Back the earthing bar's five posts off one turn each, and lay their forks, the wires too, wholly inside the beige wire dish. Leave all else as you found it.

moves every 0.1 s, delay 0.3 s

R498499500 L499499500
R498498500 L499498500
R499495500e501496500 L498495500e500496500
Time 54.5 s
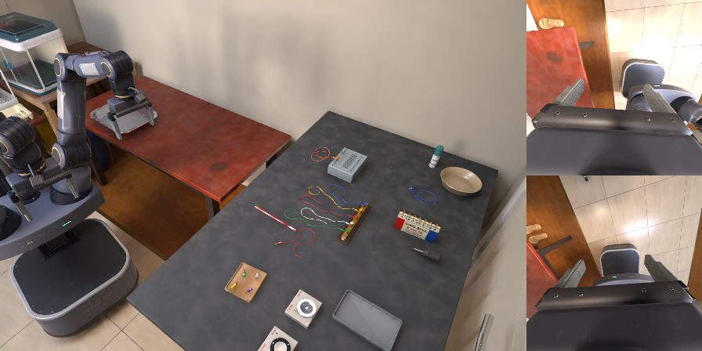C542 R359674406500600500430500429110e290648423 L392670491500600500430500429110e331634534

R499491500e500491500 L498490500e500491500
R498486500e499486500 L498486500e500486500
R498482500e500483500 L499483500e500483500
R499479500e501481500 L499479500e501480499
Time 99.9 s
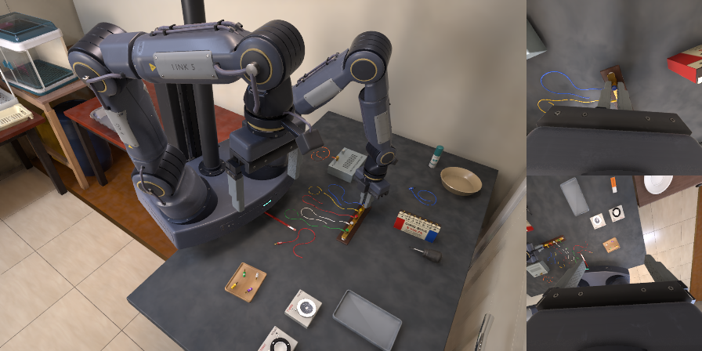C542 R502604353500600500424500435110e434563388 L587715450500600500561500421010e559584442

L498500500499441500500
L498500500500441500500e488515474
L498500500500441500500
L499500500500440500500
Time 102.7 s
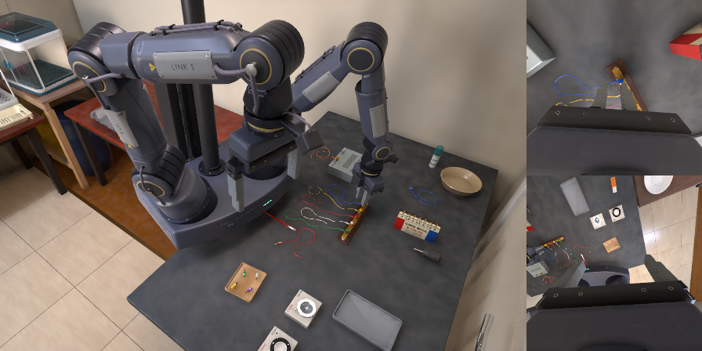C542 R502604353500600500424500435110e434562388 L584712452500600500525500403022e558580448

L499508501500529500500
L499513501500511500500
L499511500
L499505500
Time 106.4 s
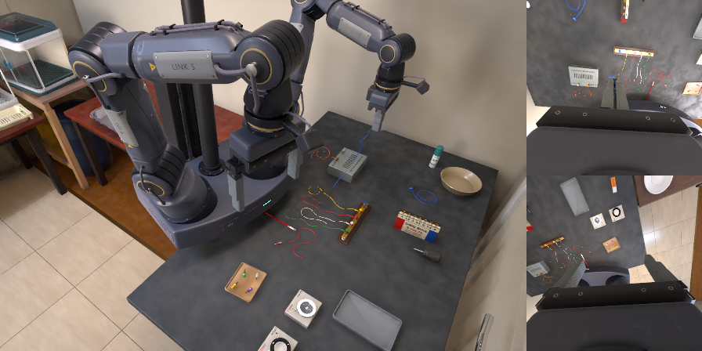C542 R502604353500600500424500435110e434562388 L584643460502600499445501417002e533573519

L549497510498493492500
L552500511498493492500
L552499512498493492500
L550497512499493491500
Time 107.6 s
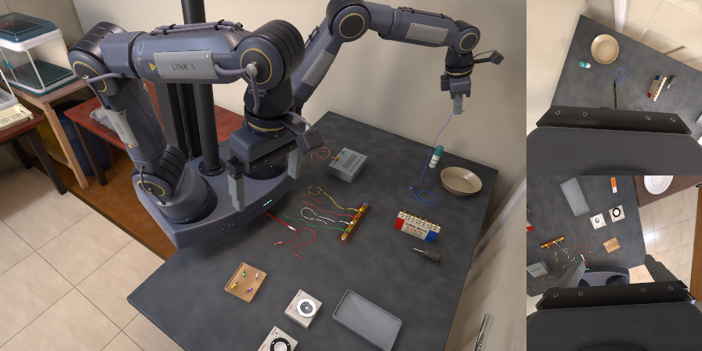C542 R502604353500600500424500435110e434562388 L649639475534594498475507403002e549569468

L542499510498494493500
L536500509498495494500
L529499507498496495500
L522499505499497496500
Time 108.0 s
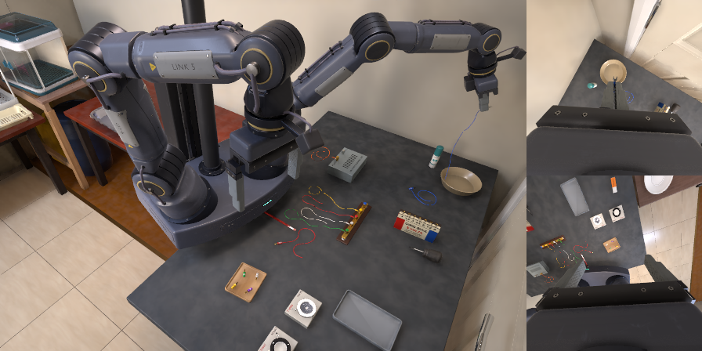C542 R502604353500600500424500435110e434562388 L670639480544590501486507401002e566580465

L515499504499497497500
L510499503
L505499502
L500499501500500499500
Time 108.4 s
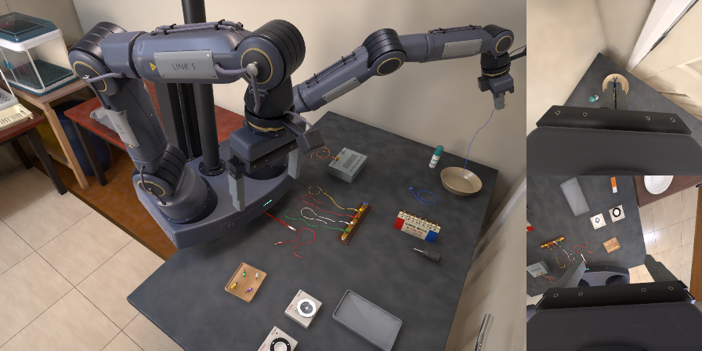C542 R502604353500600500424500435110e434562388 L682639483549587502492506401002e576590467

hold
L498498500
hold
hold
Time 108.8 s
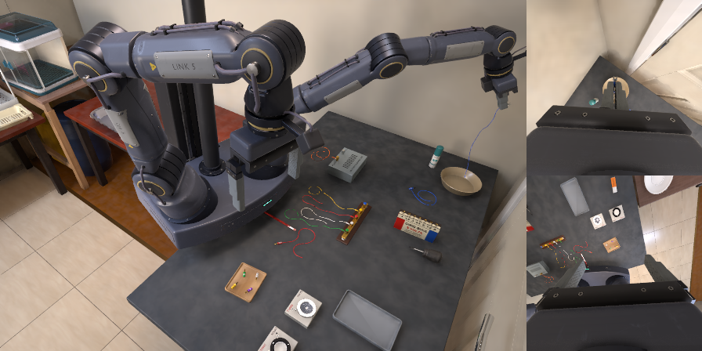C542 R502604353500600500424500435110e434562388 L685639483550587501493506400002e578593468

hold
hold
hold
hold
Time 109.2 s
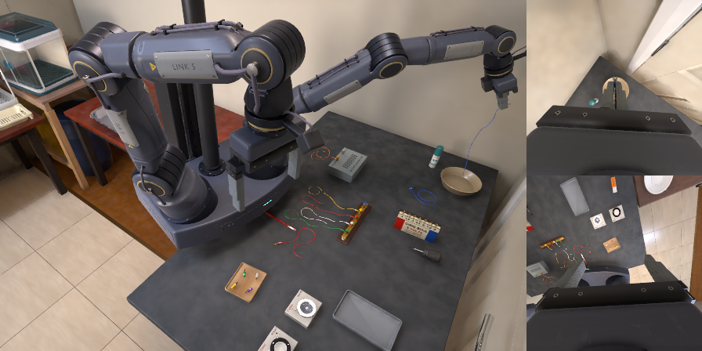C542 R502604353500600500424500435110e434562388 L685639483550587502493506400002e578593468

hold
hold
hold
hold
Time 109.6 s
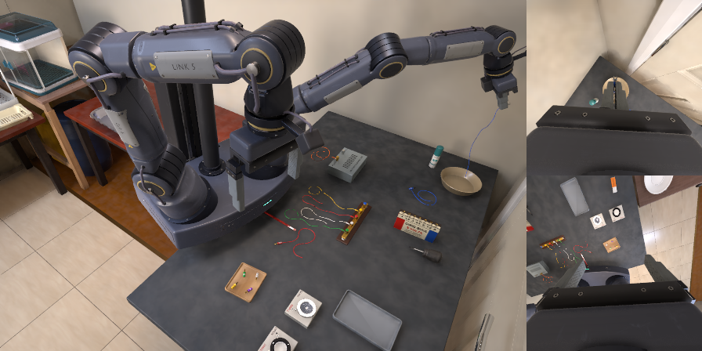C542 R502604353500600500424500435110e434562388 L685639483550587502493506400002e578593468

L498516496e501503491
L499533492
L501540489
L502540490
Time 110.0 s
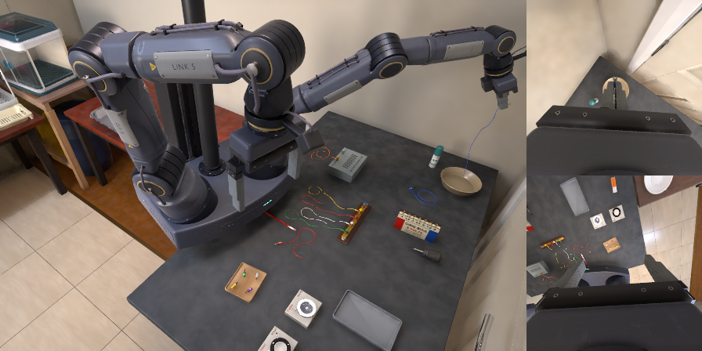C542 R502604353500600500424500435110e434562388 L685639483550586502493506400002e578593468

L501540492
L500540493
L499541495
L498540496
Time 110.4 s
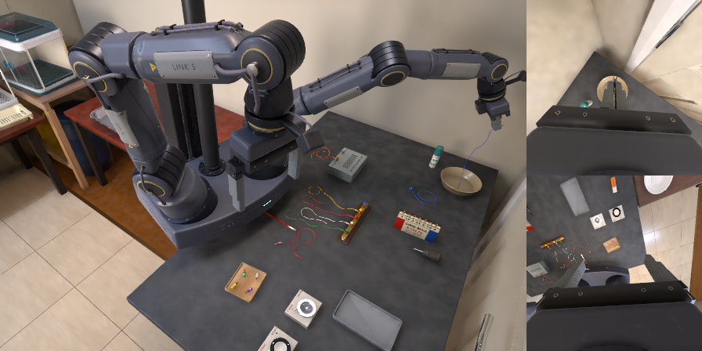C542 R502604353500600500424500435110e434563388 L686658479550587502493506400002e580596464

L496541495
L494540492
L492538490
L491539489e505515489
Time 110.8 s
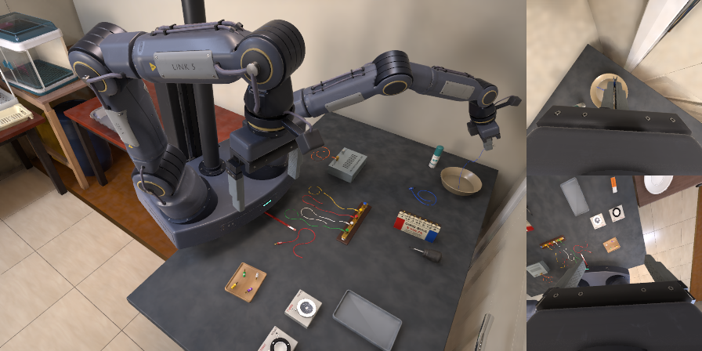C542 R502604353500600500424500435110e434563388 L686676477550587502493506400002e582602461

L493539494
L496540501
L500538510
L502536516
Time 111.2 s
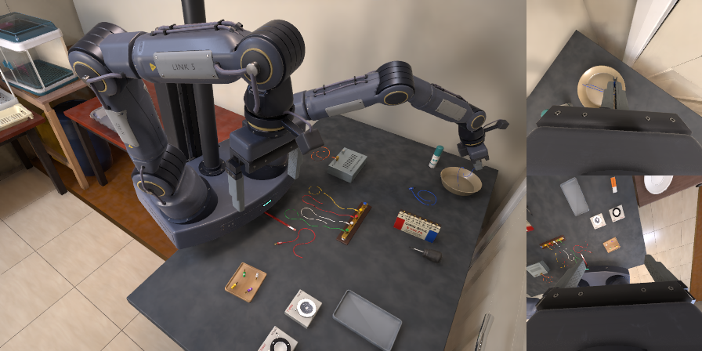C542 R502604353500600500424500435110e434563388 L683694472550587502493506400002e585607458

L503531518
L503525516
L502517511
L501509506
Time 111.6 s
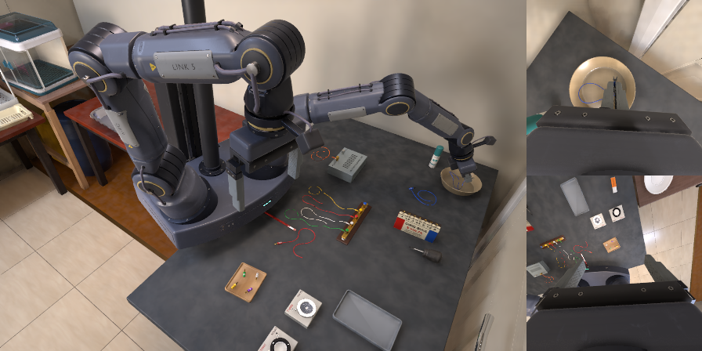C542 R502604353500600500424500435110e434563388 L684711477550587502493506400002e589617461

L500503503
hold
hold
hold
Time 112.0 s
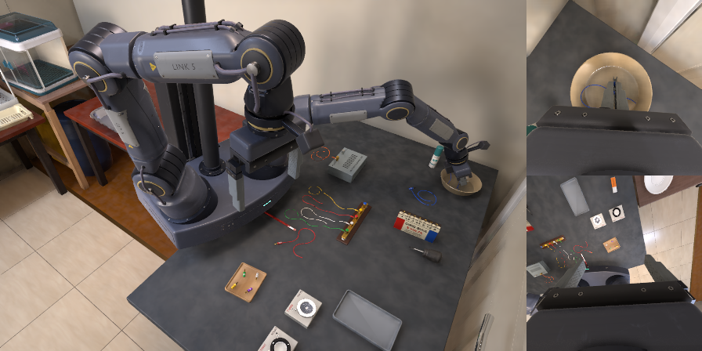C542 R502604353500600500424500435110e434563388 L685718481550587502493506400002e592624465

hold
L498498500
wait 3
L499498500500500500516
hold
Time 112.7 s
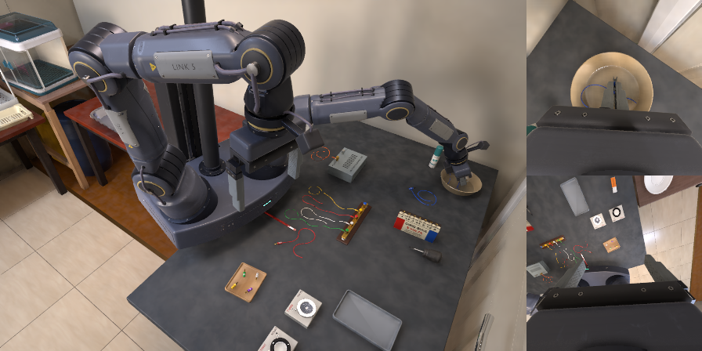C542 R502604353500600500424500435110e434563388 L685718481550587502493506400002e592624465

hold
hold
hold
hold
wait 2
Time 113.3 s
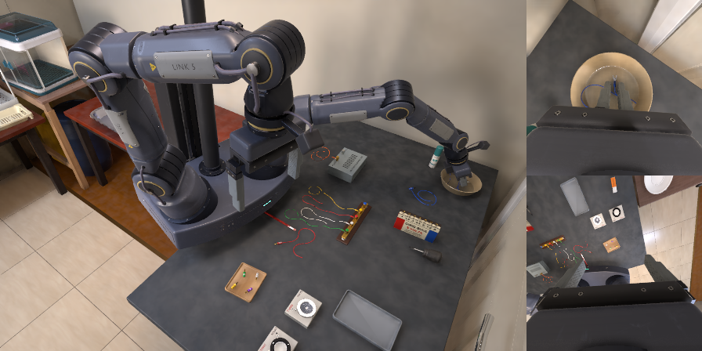C542 R502604353500600500424500435110e434563388 L685718481550587502493506400018e592624465

L498487500
L498466500
L493456498
L483462495500501502500
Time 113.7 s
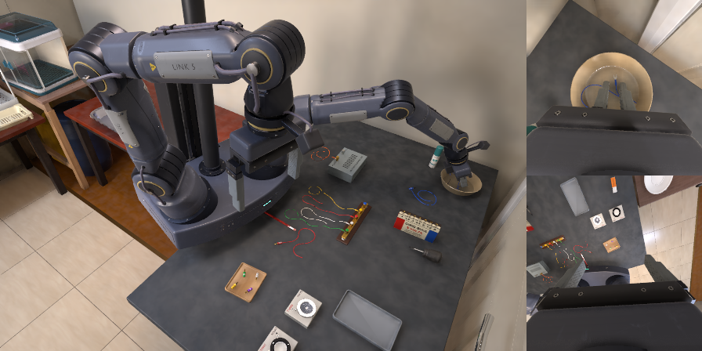C542 R502604353500600500424500435110e434563388 L685718481550587502493506400018e592624465

L472474491501504504500e484468490
L461487488502506506500
L453495485502506507500
L449498484502507507500
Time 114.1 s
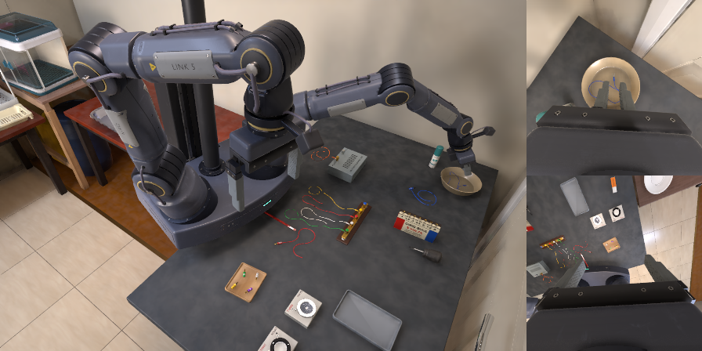C542 R502604353500600500424500435110e434563388 L680702480549587501491506401018e588611464

L448499483502507507500
L448500483501507508500
L448501484501507508500
L448501484502507507500
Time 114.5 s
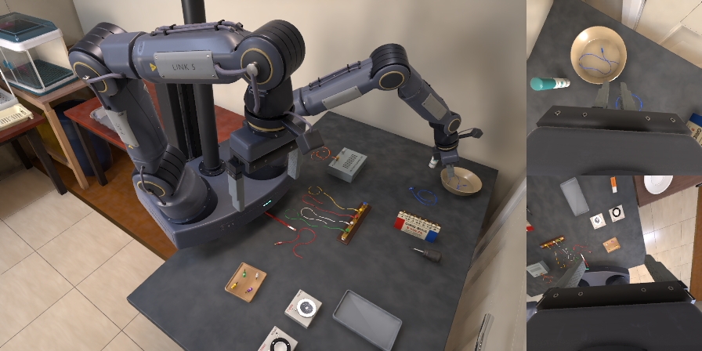C542 R502604353500600500424500435110e434563388 L660700473540592499481507402018e579597460

L448500483502507507500
L447500483502507508500e479484489
L447500484502507508500e479485488
L449500484502507507500
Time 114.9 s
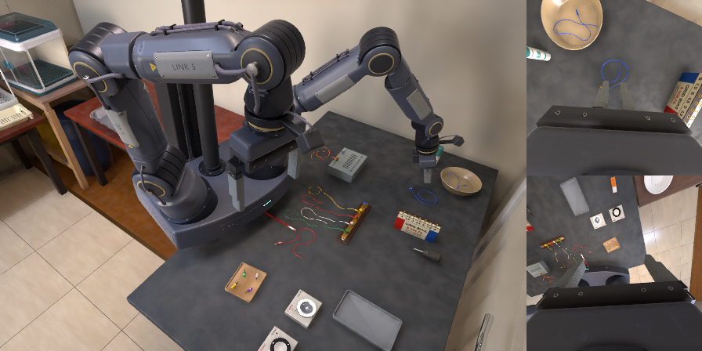C542 R502604353500600500424500435110e434563388 L636700464529596497468507405018e568584458

L449500484502507507500
L448500484502507508500
L447500484502507508500
L448500484502507507500
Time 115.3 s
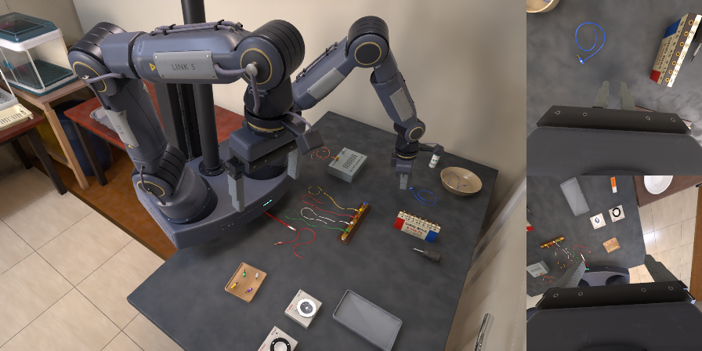C542 R502604353500600500424500435110e434563388 L616701458519598497459506409018e561579455

L450501485501507507500
L451503485501507508500
L460511488502505506500
L472522492501503504500
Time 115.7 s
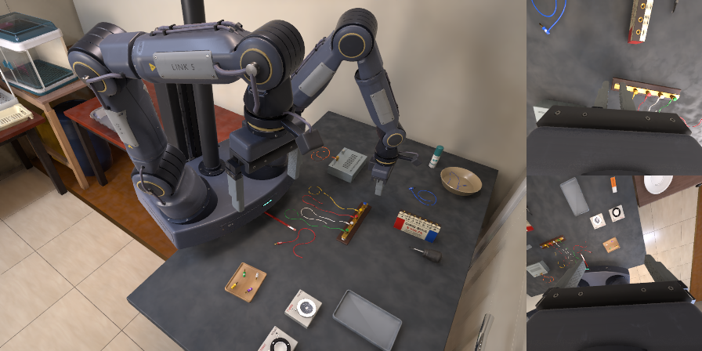C542 R502604353500600500424500435110e434563388 L591701450507600499448502415018e550573452

L485528496500502502500
L494530499
L498525500
L500515501
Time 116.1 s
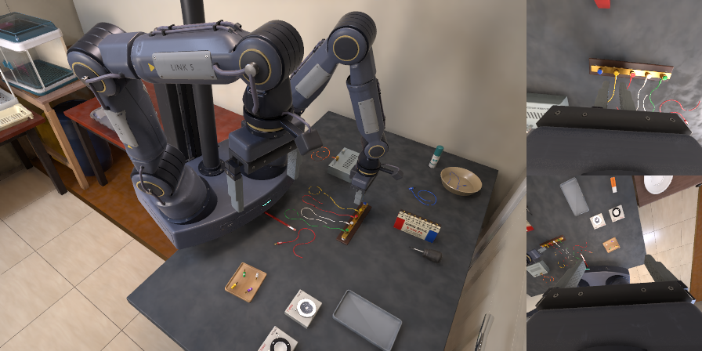C542 R502604353500600500424500435110e434563388 L578708446501600500443500418018e550575448

L499508501
hold
hold
L500499500
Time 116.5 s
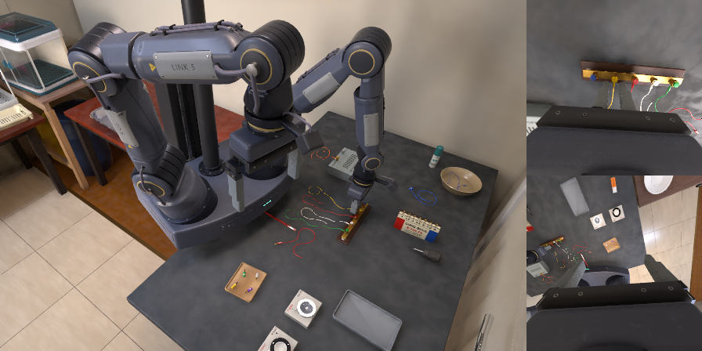C542 R502604353500600500424500435110e434563388 L578717445500600500443500418018e559582446

hold
L500499501500500500482
L499499501
hold
hold
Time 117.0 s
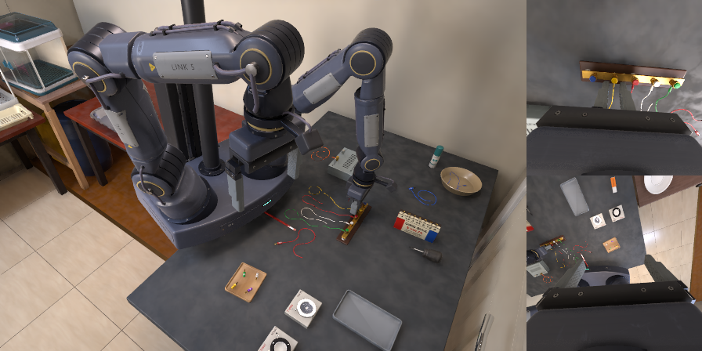C542 R502604353500600500424500435110e434563388 L578718445500600500443500418018e560582446

hold
hold
L497500501
L494500504
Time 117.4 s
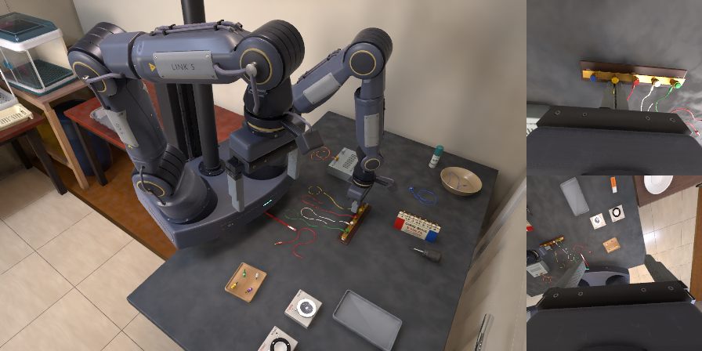C542 R502604353500600500424500435110e434563388 L578717446500600500443500418003e560582446

L491497506500500501500
L491491506
L492480506
L494467505e465475504
